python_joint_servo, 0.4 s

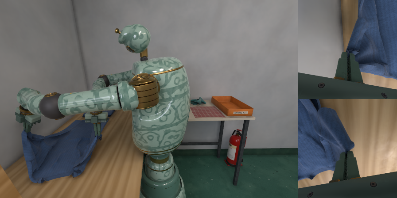R joints 89 11 -98 113 105 -96 39, 344 34 940, 5 9 -99, -100 -6 -6, 3. L joints 91 10 -86 51 -131 76 -86, 700 72 1000, 44 -12 -89, -84 30 -46, 4. Torso joints 345. Base. Camera 34 728 1357, 2 -95 -31, -100 -1 -4
right.servo_j([1.557, 0.185, -1.706, 1.969, 1.824, -1.671, 0.683])
right.gripper.move(0.003)
left.servo_j([1.584, 0.168, -1.498, 0.894, -2.283, 1.331, -1.507])
left.gripper.move(0.004)
torso.move(0.345)
base.move(0.000, 0.000, 0.000)

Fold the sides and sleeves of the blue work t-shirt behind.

right.servo_j([1.690, 0.205, -1.659, 2.053, 1.977, -1.699, 0.743])
right.gripper.move(0.005)
left.gripper.move(0.005)
